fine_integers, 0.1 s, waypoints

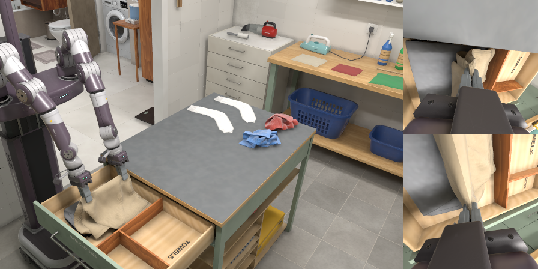R 502 -109 854, 34 0 -94, 94 0 34, 8. L 507 90 855, 34 0 -94, 94 -1 34, 7. Base. Camera 1558 -763 1911, -50 69 -52, 79 61 4
50170,-10887,85356,20364,20341,3563,769,50736,9008,85495,20406,20224,3604,727,0,0,0

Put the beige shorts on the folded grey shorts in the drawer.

48472,-10856,83816,20479,20499,3270,487,49082,9049,84030,20565,20393,3417,512,3,27,0
